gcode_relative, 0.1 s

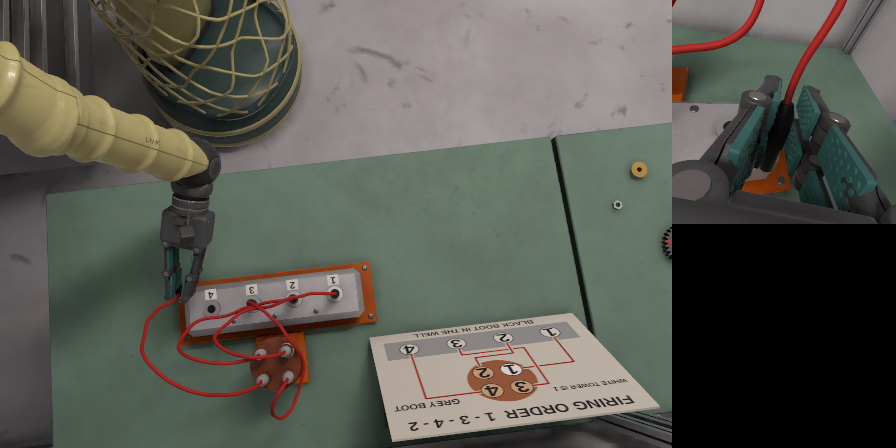R 500 -709 150, 25 -87 -43, -96 -27 0, 16. Camera 779 -642 1175, -8 16 -98, 89 45 0

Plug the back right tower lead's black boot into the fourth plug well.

G91 G1 X5.8 Y0.8 Z0.7 A-3.5 B-0.9 C2.3 S0.0
